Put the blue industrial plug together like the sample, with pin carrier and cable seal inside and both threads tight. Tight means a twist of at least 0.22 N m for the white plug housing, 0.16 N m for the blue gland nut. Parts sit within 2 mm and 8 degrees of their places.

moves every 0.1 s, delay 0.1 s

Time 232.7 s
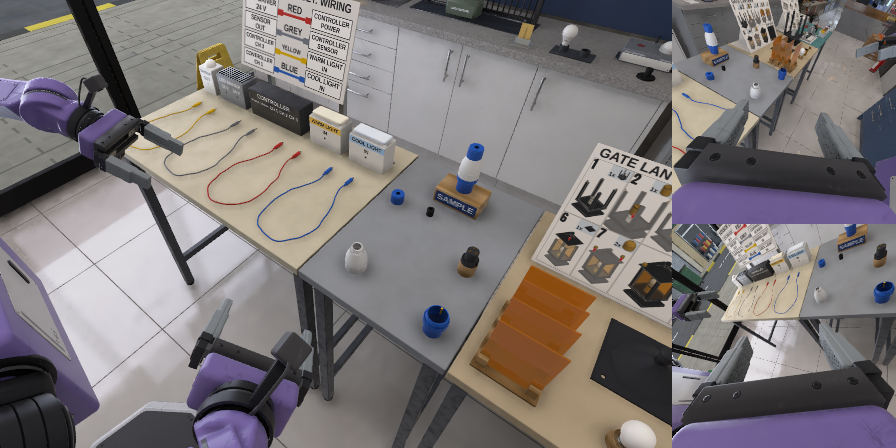C547 R477610313500545589590538481094e441647220 L422611393588539474473497404094e295601433

hold
R500503500 L500503500
R500510500e500509500 L500510500e500509500
R500518500e500519500 L500519500e500519500
R500525500e500526500 L500525500e500526500
R500526500e500526500 L500526500e500527500
R500522500e501523500 L500522500e500524500
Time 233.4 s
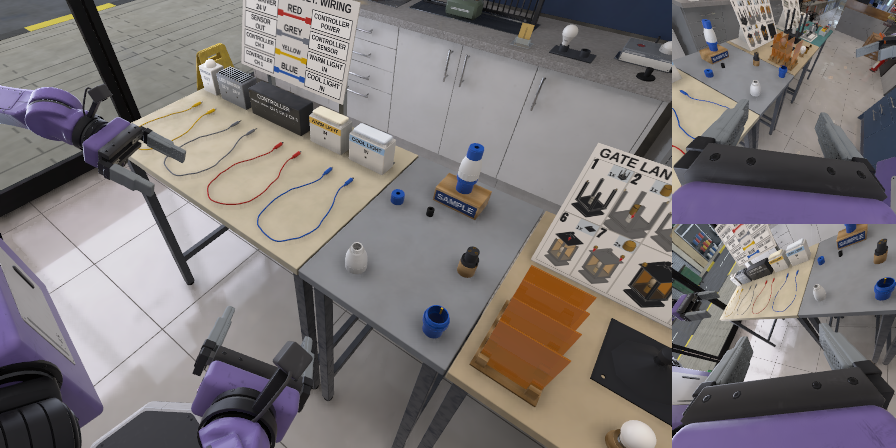C547 R477615313500545589590538481094e441653220 L422616393588539474473497404094e295606434

R500514500e501515500 L500514500
hold
L500501500
hold
hold
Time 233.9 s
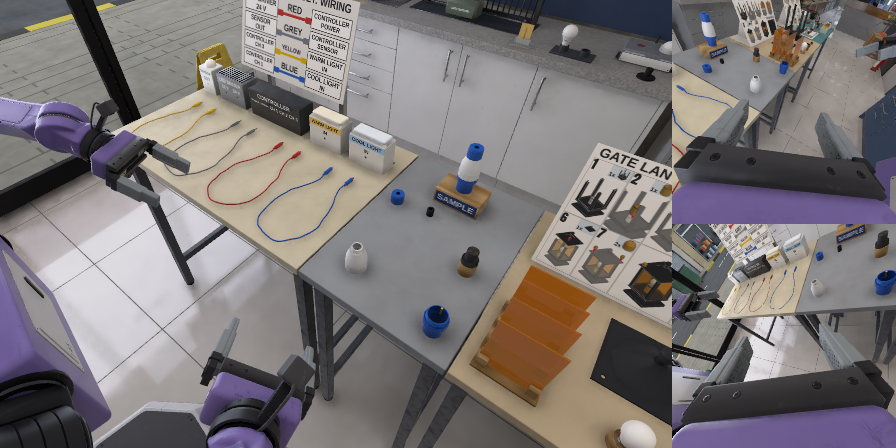C547 R477621313500545589590538481094e441659220 L422622393588539474473497404094e295613434

hold
B503500495
B509500486
B517500472
R502501501 B524499460
B531499448
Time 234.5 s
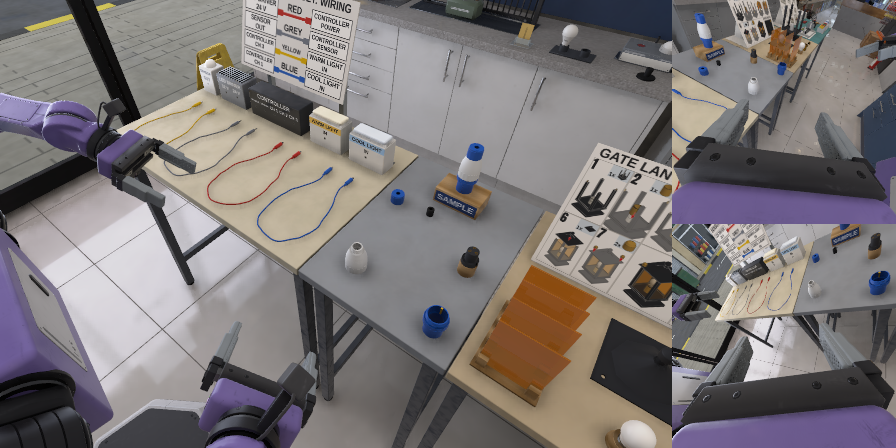C547 R479621310503545589590538477094e440659219 L427622392587539471470497405094e302613438

R501501499 B538498439
R501500499 L502500499 B543497431
R501500499 B546497425
B548497423
B550496420
